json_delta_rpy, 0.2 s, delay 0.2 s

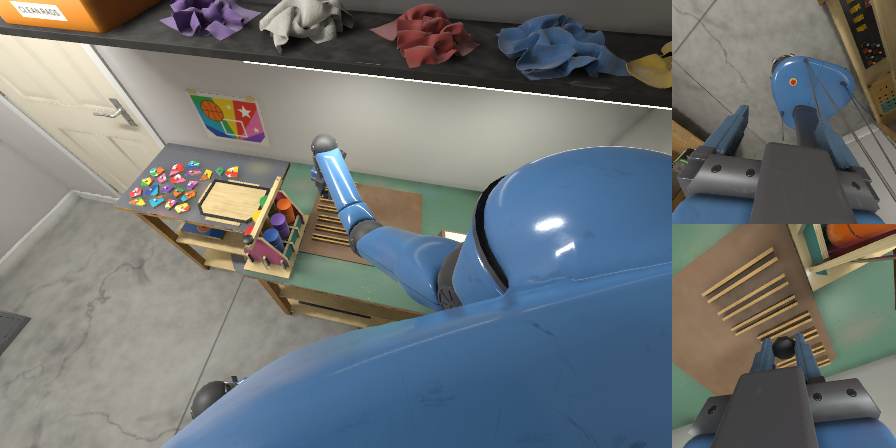R 623 -275 1024, 1 -1 -100, 84 54 0, 30. L 172 220 885, 0 0 -100, 5 -100 0, 94. Base. Head -28 58. Camera 91 -33 1741, 47 -25 -85, -47 -88 0

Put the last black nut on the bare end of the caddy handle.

{"right": {"position": {"x": 20.3, "y": 32.6, "z": 27.8}, "rotation": {"roll": -0.3, "pitch": -0.1, "yaw": 4.1}, "grip": 0.00}}
